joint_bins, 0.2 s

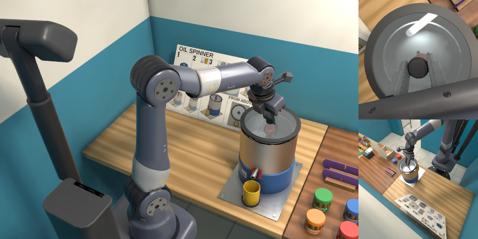R joints 28 16 86 2 58 -8, 480 -213 274, 32 -13 -94, -36 -93 1, 30. Torso joints 474. Base. Camera -459 -487 1065, 64 43 -63, 51 -86 -7

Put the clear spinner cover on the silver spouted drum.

128 129 130 128 125 128 1 128 128 128 128
